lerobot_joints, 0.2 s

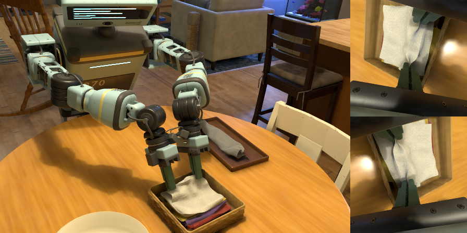R joints 126 2 -97 42 82 -62 -52, 768 -46 65, 46 9 -89, 88 7 46, 2. L joints 129 3 -104 47 84 -63 -38, 758 54 63, 46 -3 -89, -89 -8 -45, 3. Torso joints 293. Base. Camera 1450 -469 717, -75 47 -47, 51 86 5
{"right_j1.pos": 126.0, "right_j2.pos": 2.5, "right_j3.pos": -97.2, "right_j4.pos": 42.0, "right_j5.pos": 82.4, "right_j6.pos": -62.3, "right_j7.pos": -52.3, "right_grip.pos": 2, "left_j1.pos": 129.0, "left_j2.pos": 3.2, "left_j3.pos": -104.5, "left_j4.pos": 46.5, "left_j5.pos": 84.4, "left_j6.pos": -62.5, "left_j7.pos": -38.4, "left_grip.pos": 2, "t1.pos": 293.3, "forward.pos": 0.0, "left.pos": 0.0, "turn_left.pos": 0.0}

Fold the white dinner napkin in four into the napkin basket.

{"right_j1.pos": 125.0, "right_j2.pos": 1.0, "right_j3.pos": -96.9, "right_j4.pos": 38.5, "right_j5.pos": 82.5, "right_j6.pos": -61.7, "right_j7.pos": -54.3, "right_grip.pos": 3, "left_j1.pos": 128.0, "left_j2.pos": 2.2, "left_j3.pos": -104.3, "left_j4.pos": 44.0, "left_j5.pos": 84.4, "left_j6.pos": -61.9, "left_j7.pos": -39.8, "left_grip.pos": 3, "t1.pos": 293.3, "forward.pos": 0.0, "left.pos": -0.1, "turn_left.pos": 0.0}
